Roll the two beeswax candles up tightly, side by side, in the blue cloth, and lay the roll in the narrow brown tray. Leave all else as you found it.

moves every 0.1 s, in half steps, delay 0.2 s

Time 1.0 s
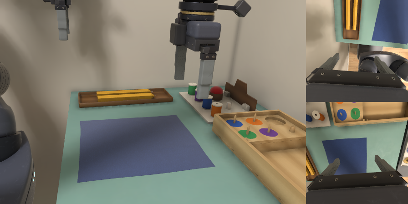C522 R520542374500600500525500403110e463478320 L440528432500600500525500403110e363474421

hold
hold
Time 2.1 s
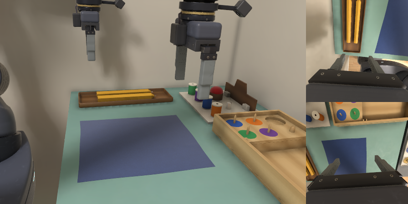C522 R520542373500600500525500403110e463478320 L457545441499600500526500403072e380471427

L572570539
L565562535
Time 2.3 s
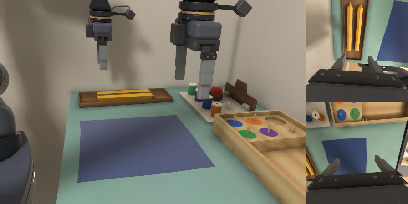C522 R520542373500600500525500403110e463478320 L465553445499600499527500404069e389470430

L558554532
L544540525
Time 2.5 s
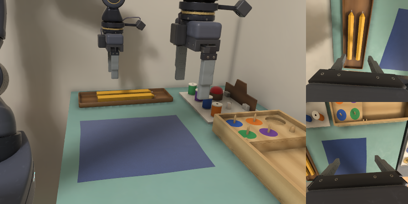C522 R520542373500600500525500403110e463478320 L472560449499600499527500404069e399472433

L529524515
L512510506
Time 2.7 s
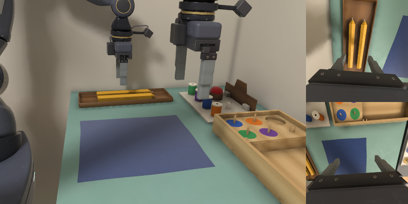C522 R520542373500600500525500403110e463478320 L478566453499600499527500404069e407474436

L504502502
hold
